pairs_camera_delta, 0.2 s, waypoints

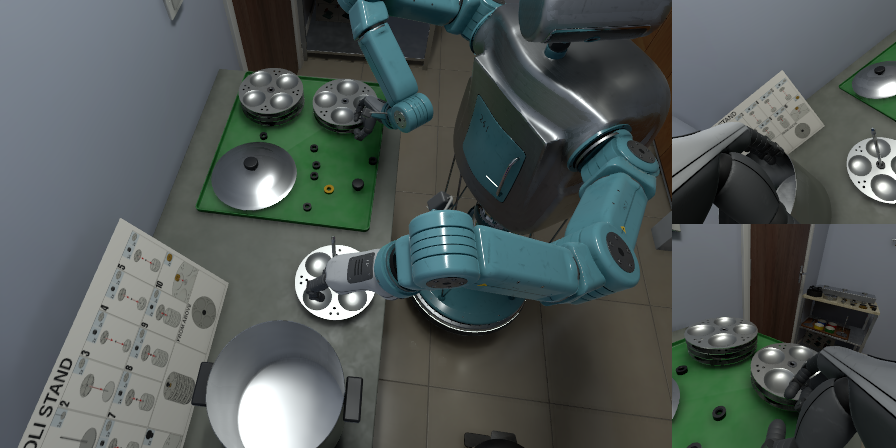R 48 -245 1167, -53 44 73, 0 -86 52, 16, tips 17 25 107, 17 69 108, 6 43 74. L 35 97 665, 14 44 89, 99 2 -17, 96, tips 15 12 123, 21 -106 124, 4 -106 125. Base. Camera 989, -2 -52 -86

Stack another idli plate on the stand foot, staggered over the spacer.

R: position x=+11 y=-73 z=+42 rotation rx=+0.5 ry=+9.5 rz=+15.7 grip=-1 thumb thumb_x=+0 thumb_y=+0 thumb_z=+0 index index_x=+0 index_y=+0 index_z=+0 middle middle_x=+0 middle_y=+0 middle_z=+0 | L: position x=+0 y=-1 z=+0 rotation rx=-0.4 ry=-0.2 rz=-0.3 | base forward=+0 left=+0 turn_left=+0.0
